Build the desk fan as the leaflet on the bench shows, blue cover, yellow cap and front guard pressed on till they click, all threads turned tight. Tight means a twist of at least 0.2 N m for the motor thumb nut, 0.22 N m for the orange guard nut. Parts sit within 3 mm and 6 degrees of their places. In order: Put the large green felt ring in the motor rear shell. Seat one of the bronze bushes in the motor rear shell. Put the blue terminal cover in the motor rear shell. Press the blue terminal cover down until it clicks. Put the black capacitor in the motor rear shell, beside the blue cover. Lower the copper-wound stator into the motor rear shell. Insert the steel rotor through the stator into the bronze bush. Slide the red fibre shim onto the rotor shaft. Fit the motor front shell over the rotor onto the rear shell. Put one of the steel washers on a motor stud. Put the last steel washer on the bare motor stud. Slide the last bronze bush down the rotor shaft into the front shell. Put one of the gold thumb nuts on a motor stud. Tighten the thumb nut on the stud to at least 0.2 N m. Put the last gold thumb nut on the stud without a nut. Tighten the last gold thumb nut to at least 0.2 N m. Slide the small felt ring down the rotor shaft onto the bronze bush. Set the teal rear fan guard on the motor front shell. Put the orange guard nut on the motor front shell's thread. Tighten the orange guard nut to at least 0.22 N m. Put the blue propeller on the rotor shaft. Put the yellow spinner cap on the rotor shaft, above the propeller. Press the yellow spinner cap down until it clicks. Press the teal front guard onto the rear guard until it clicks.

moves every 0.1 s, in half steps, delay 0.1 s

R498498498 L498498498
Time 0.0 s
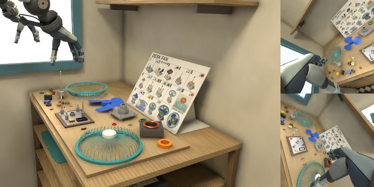C517 R440540464499600500562501579081t513490603i518589604m503590605r489590602e365466434 L380533540500600500438500422080t513510603i518411604m503411605r489410602e298469498

B502497497
B507489490
B513479481
B520468472
B525458463
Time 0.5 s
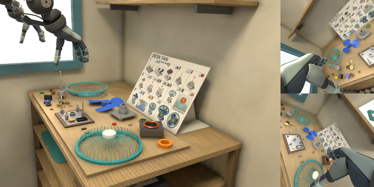C517 R446539459499600500565501576081t513490603i518589604m503590605r489590602e371466431 L389533537501600500435500424080t513510603i518411604m503411605r489410602e306469498

B529451456
B531447452
B533444450
R493496497 B533443450
B532445452
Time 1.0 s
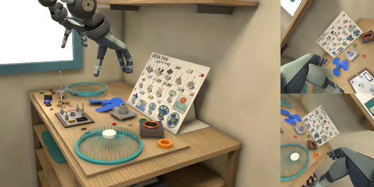C517 R484540429499600500577501564081t513490603i518589604m503590605r489590602e401466416 L441533515500600500423500436080t513510603i518411604m503411605r489410602e348469492

B529450456
B525457461
B521465468
B515475477
B509485486
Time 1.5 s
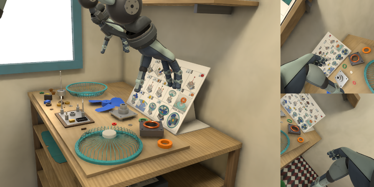C517 R511541397499600501585501552081t513490603i518589604m503590605r489590602e428466396 L481533489499600500415500448080t513510603i518411604m503411605r489410602e387469480

hold
hold
hold
hold
hold
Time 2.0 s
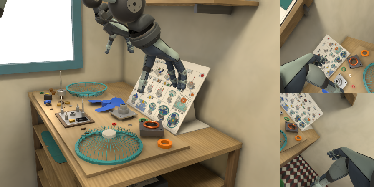C517 R511540395499600500586501551081t513490603i518589604m503590605r489590602e431466393 L483533488500600500414500449080t513510603i518411604m503411605r489410602e392469477

hold
hold
hold
hold
hold
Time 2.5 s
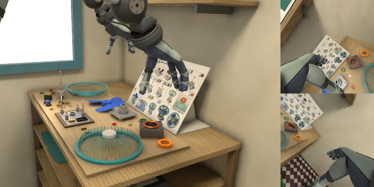C517 R512540395499600500586501551081t513490603i518589604m503590605r489590602e432466393 L484533487500600500414500449080t513510603i518411604m503411605r489410602e393469477

hold
hold
Li501500500r500513501
Li502500500m501500500r500537494
Lm502500500r502552471
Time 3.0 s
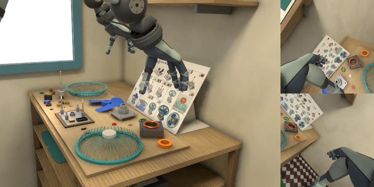C517 R512540395499600500586501551081t513490603i518589604m503590605r489590602e432466393 L484533487500600500414500449080t513510603i518411604m503411605r489419603e393469477

Lr502539456
Lr502518465
hold
Lr500501494
R498498500 L498500500t500499500i500504501m500501500r500500496
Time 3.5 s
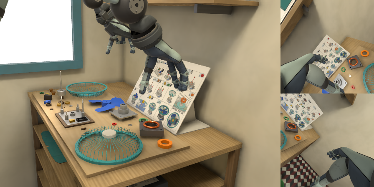C517 R512540395499600500586501551081t513490603i518589604m503590605r489590602e432466393 L484533487500600500414500449080t513511603i520411604m505411605r491467559e393469477

R510498510 L503514505t500496501i500507501m500504500
R527498525 L511534514t500493501i500510501m500508500
R549496543 L522560526t500491501i500510500m500510500
R567496558 L530580537t500489500i500510500m500511500
R576494564 L535590540t500490500i500504500m500510500
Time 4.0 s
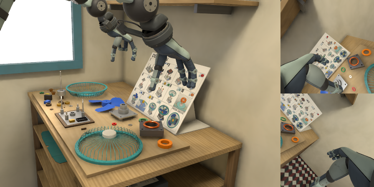C517 R520540401499600500586501551081t513490603i518589604m503590605r489590602e436467394 L487542491500600500414500449067t513502605i520424605m505420605r491467556e397472479

R577492566 L535592540t500496500i500503500m500505500
R571490567 L532590538t500499500i500499500m500501500
R561488569 L530590537t500492500i500504500m500503500r500499499
R535494560 L530590539t500499500i501500500m500501500
R507502547 L533592540t500496500i500502500m500503500
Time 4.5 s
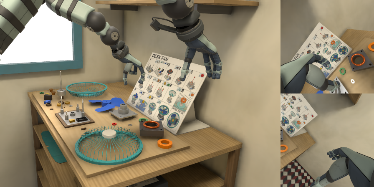C517 R539538419498600500586501551081t513490603i518589604m503590605r489590602e451475395 L497567502500600500414500450051t513492605i520429606m505428605r491466555e410486486

R493504528 L533590540t500501500i500499500m500501500
L530590539m501500500
L530588537m500499500
R497498496 L529586533
L519574523
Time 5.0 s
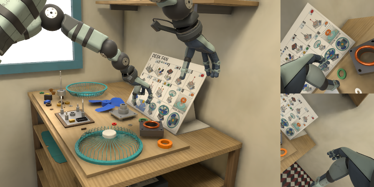C517 R539539424499600500586501551081t513490603i518589604m503590605r489590602e452477397 L506591512500600500414500449051t513492605i520428606m505429605r491466555e421507489

L508558511
L501532504
hold
hold
hold
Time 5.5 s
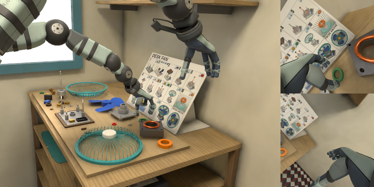C517 R539539424499600500586501551081t513490603i518589604m503590605r489590602e452477397 L508602515500600500414500450051t513492605i520428606m505428605r491466555e425519489

hold
hold
hold
R496498499 L494496499
hold
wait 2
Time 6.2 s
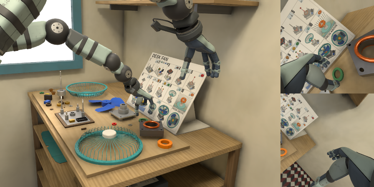C517 R539539424499600500586501551081t513490603i518589604m503590605r489590602e452477397 L508602515500600500414500449051t513492605i520428606m505428605r491466555e425518490

L498510498
L498522498
L496528499
L496526499
R496498499 L498520498
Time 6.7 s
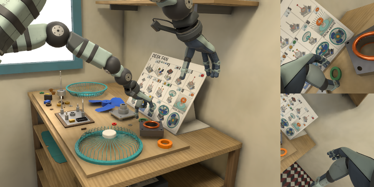C517 R539539424499600500586501551081t513490603i518589604m503590605r489590602e452477397 L508606515500600500414500449051t513492605i520428606m505428605r491466555e425521490

L498514498
hold
hold
Lt500498500i500501500m500502500
Lt500495500i500505500m500505500
Li500508500m500505500
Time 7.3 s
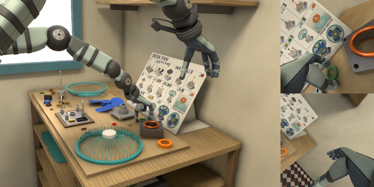C517 R539539424499600500586501551081t513490603i518589604m503590605r489590602e451477397 L508609514500600500414500449051t513492605i520428606m505429605r491466555e426524489

Lt500496500i500505500m500505500
Lt500496500i500505500m500505500
Lt500496500i500504500m500505500
Lt499500500i500501500m500501500
Lt500496499i500503499m500502499r500500499
